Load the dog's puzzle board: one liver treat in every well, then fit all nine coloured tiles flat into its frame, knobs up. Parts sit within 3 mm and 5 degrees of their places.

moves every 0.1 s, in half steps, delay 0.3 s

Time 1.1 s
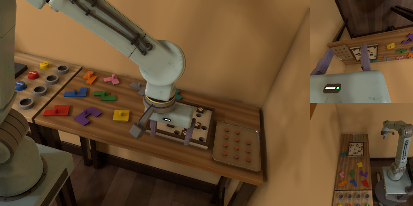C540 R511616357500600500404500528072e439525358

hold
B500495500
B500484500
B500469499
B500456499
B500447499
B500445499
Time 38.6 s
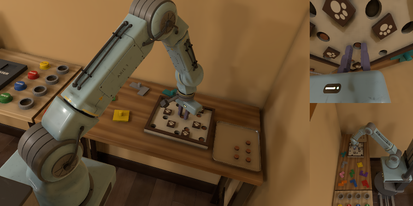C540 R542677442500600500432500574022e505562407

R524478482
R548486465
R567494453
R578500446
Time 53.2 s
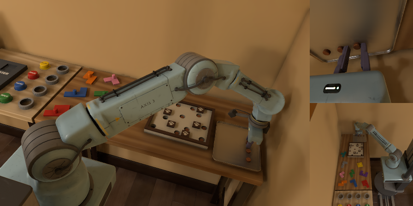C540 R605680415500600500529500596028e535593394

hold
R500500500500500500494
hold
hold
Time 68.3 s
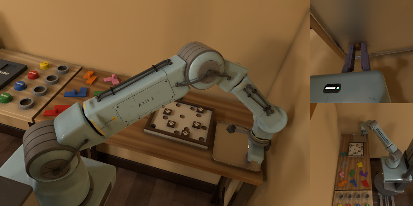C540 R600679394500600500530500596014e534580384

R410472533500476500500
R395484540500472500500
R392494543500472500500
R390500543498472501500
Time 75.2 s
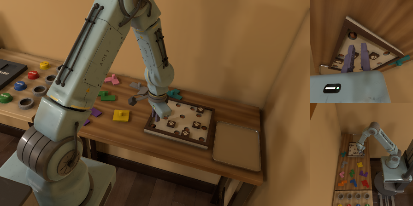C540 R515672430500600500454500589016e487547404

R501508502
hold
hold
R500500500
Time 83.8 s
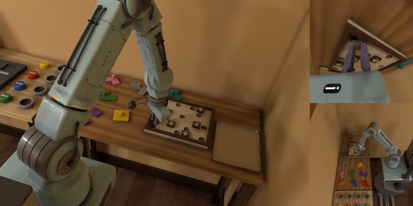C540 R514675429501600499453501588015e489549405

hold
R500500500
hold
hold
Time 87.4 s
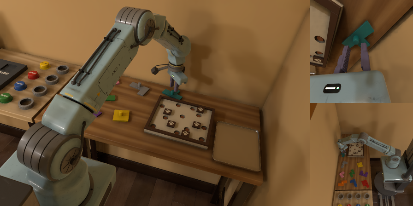C540 R534672484500600500453500589028e493578428

R498526494
R499524498
R500520500
R500514500
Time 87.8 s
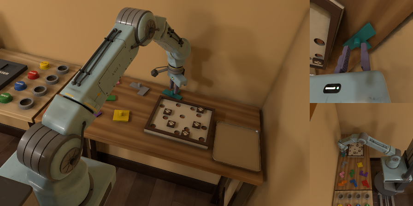C540 R534675483500600500453500589028e493578428

R500506500
R500504500500500500482
hold
hold
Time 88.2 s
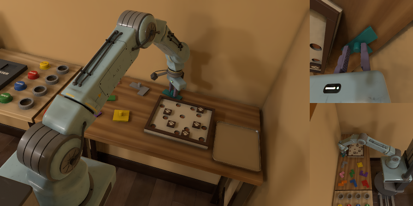C540 R534679483500600500453500589028e494581429

hold
hold
hold
R500500500500500500490
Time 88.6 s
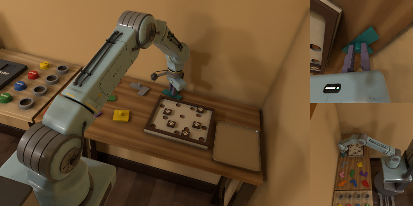C540 R534679483500600500453500589015e494581429

hold
R500498500
R500488500
R500474500
R500462500
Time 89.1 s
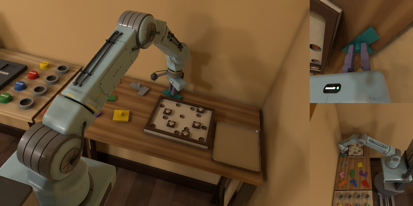C540 R534679483500600500453500589014e494581429

R501458498500498500500
R503462491500488500500
R507468481500476500500
R512482465500456500500
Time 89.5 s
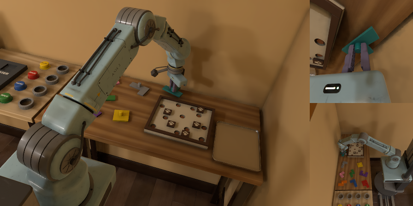C540 R534673483500600500453500588014e493578428

R518494449500438500500
R522500439500428500500
R523498437502424499500
R522498435502422499500
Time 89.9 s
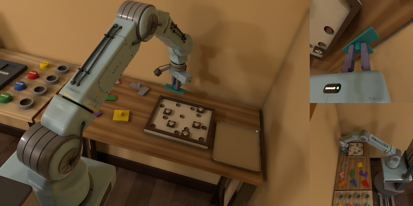C540 R536668478500600500433500574014e495572423

R522498435502422499500
R523498437499422498500
R523500437499424498500
R523502437500424500500
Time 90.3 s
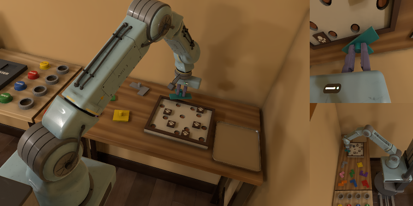C540 R541668463500600500403500526014e503566413

R523504437502422499500
R522508439502426499500
R519508444500432500500
R515508460499450498500
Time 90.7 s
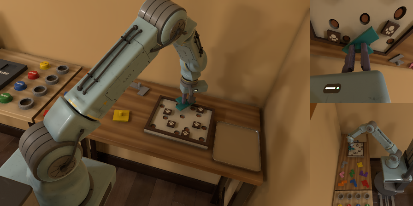C540 R546668450500600500405500469014e510562401

R509506474499470498500
R505504488500486500500
hold
hold
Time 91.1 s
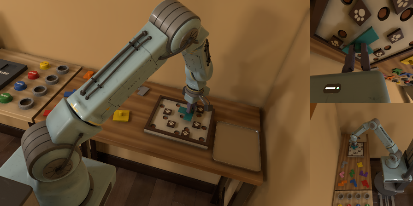C540 R550670439500600500427500432014e517560391

hold
R498506494
R499512490
R502516491
R501514498
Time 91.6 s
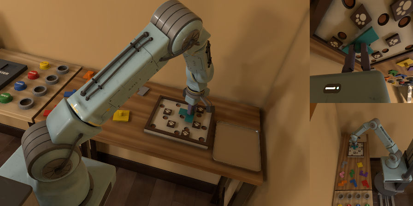C540 R550670438500600500430500429014e518561390

R500512500
R500508500
R500506500
hold
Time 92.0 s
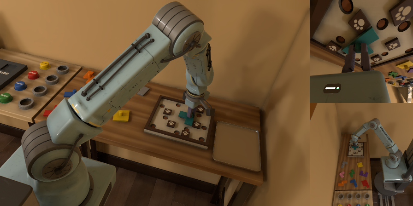C540 R550673437500600500430500429014e519562390

hold
hold
R500500500500500500510
R500500500500500500506
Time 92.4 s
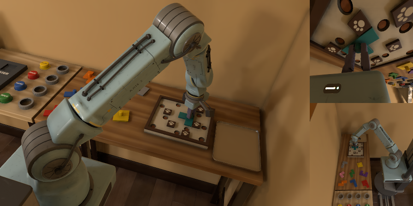C540 R550675437500600500430500429014e519562391

hold
hold
R500492500
R498478499
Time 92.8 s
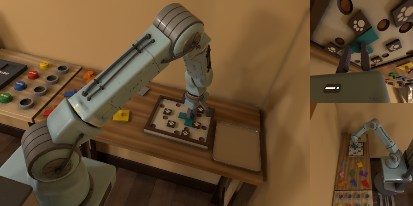C540 R550675437500600500430500429024e519562391

R497468497
R499466498
R492474500500502500507
R474488504500508500500
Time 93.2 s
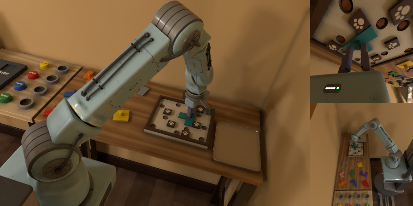C540 R550671437500600500430500429020e518561390

R445498504500518500500
R414500507500528500500
R390500508500534500500
R379500509501538502500
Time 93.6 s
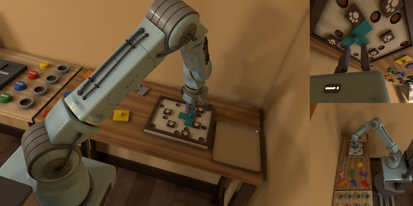C540 R546667437500600500426500432027e515557389

R377502508499540502500
R377502508498542501500
R376504510498542501500
R379508509498540501500
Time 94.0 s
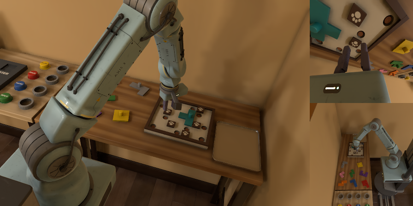C540 R523667439500600501411500454027e503550394

R381514508500538500500
R385518507500538500500
R407518505499532502500
R440516503499520502500
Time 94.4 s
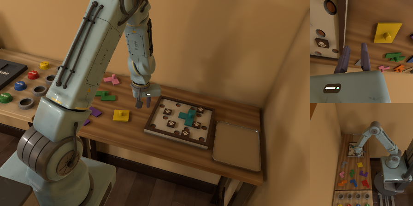C540 R499668441500600500402500479027e485545403

R467510501500510500500
R485504500500504500500
hold
hold
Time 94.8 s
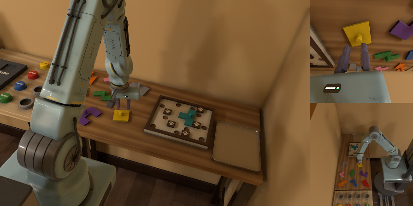C540 R479672442500600500400500503027e472545410

hold
R506510498
R509522495
R505528496
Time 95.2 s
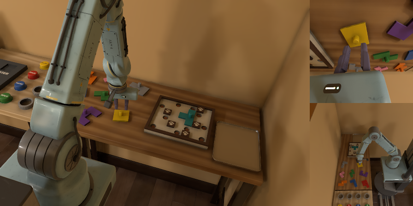C540 R478672443500600500400500504027e470545410

R500524500
R500518500
R501512502
R500508500
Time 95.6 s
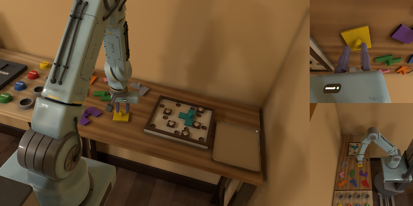C540 R479677442500600500400500504027e472548413

hold
hold
R500500500500500500482
hold
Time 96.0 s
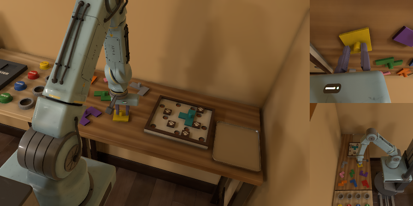C540 R479679442500600500400500504027e472550415

hold
hold
hold
hold
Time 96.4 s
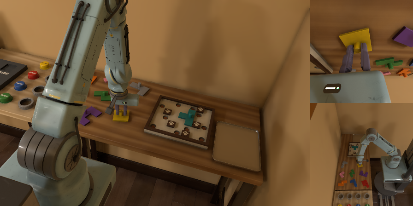C540 R479679442500600500400500504015e473550415

R500498500
R500484500500500500490
R502466499
R515448494500504500500
R532440488500508500500
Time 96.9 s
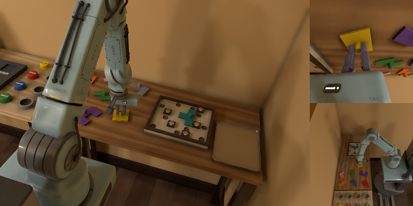C540 R479679442500600500400500504014e472550415

R558444478500512500500
R583458471500518500500
R599476466500522500500
R602492465500522500500
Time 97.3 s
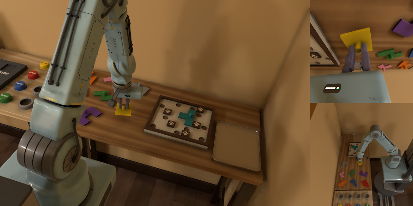C540 R484668440500600500400500508014e473543407

R599500466500522500500
R589502469500520500500
R566508476500514500500
R540516486500508500500
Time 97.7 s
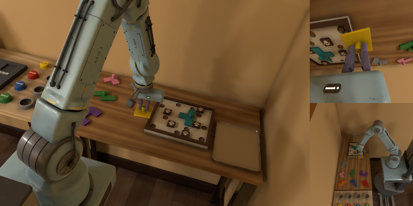C540 R502663434500600500402500521014e482540398

R517524495499504498500
R506528498
R500526500500500500500
R500520500
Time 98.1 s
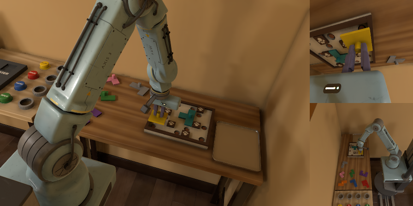C540 R517666428500600500405499532014e491543395

R500512500
hold
hold
hold
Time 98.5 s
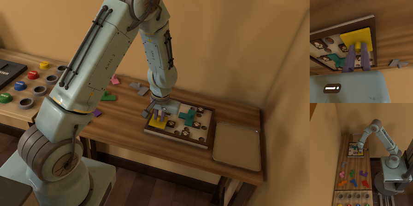C540 R517671428500600500405500532014e494546398

R499502504
R500506506
R501510504
R501512502
R500510500
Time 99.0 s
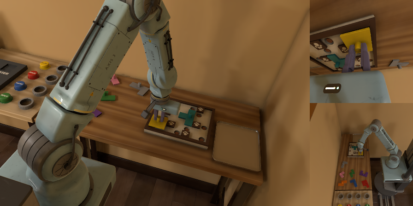C540 R517671428500600500405500533014e494547398

R500508500
R500506500
hold
hold
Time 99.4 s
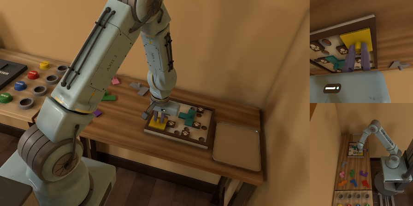C540 R517673429500600500405500532014e495548400

hold
R500500500500502500510
R500500500500502500507
R500500500500500500500
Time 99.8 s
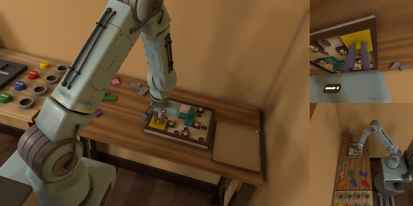C540 R517674429500600500405500532014e495549400

hold
R500492500
R498478501
R498468501
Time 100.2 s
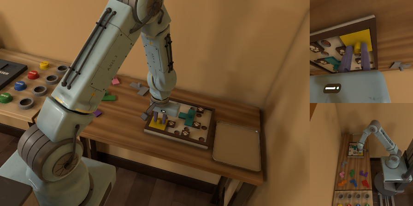C540 R517674429500600500406500533021e495549400

R498468501
R496474507500500500507
R492488521
R483498549
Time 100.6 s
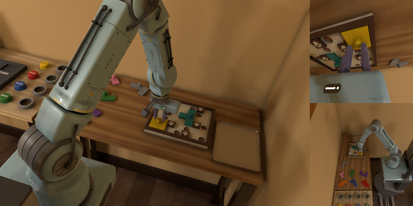C540 R517669429500600500406500533021e493546398

R473502577498498501500
R467500598
R463500607500498500500
R462500610
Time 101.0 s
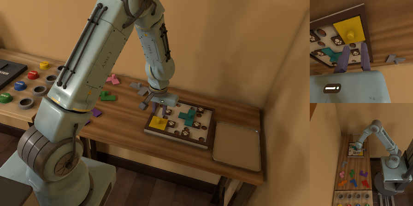C540 R515667434500600500406500533028e490545399

R462500610
R462504610500498500500
R462508611
R462516610
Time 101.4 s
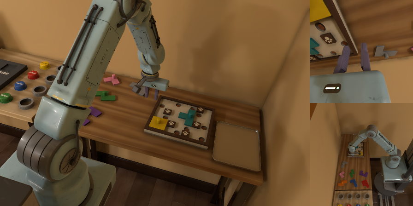C540 R506667460500600500405500532028e484551411

R465520600501498502500
R471520584
R481516556
R490510530502500499500
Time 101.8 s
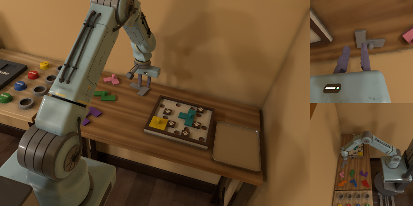C540 R499668480500600500405501531028e478561424

R497506511
R501502502
hold
hold
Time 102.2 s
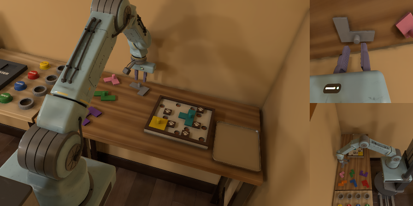C540 R494672494500600500404500529028e475571431

hold
R501510496
R502522491
R500528494
R499526498
R500520500
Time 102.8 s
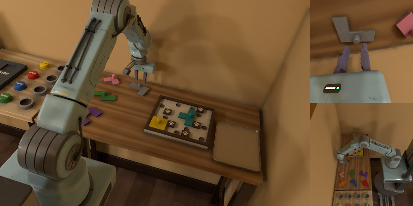C540 R494673494500600500404500530028e475571431

R500514500
hold
R500502500500500500481
hold
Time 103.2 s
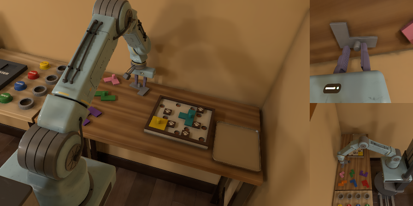C540 R495678493500600500404500529028e476574433

hold
hold
hold
hold
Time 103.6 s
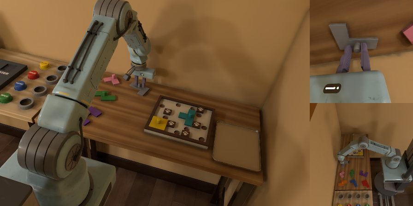C540 R495679493500600500404500530018e476574433

R500498500
R500484500500500500490
R501464498500502500500
R509446487500508500500
R519440471500516500500
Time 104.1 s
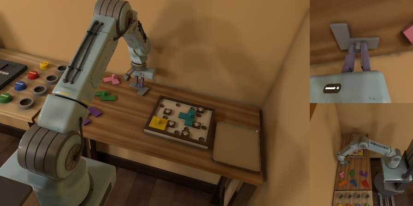C540 R495679493500600500404500530014e476574433

R536444447500532500500
R552456424498546501500
R560476413498552501500
R564492408498556501500
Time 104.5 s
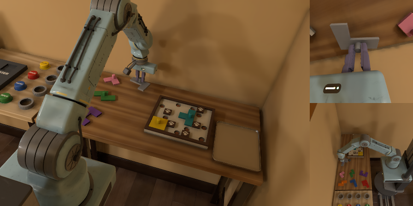C540 R497669490500600500406500535014e476567428

R562500408498556501500
R564502406500556500500
R564502406500558500500
R564500408498558501500
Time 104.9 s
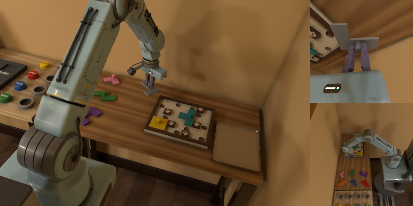C540 R509663472500600500426500568014e479556419

R564500408498556501500
R564500408498554501500
R561500411500554500500
R555502419500550500500
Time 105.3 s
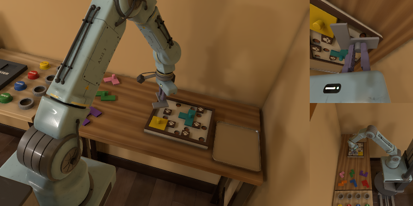C540 R523663452500600500462500592014e484551411

R541508442498536501500
R525516465498522501500
R510524484
R503528495
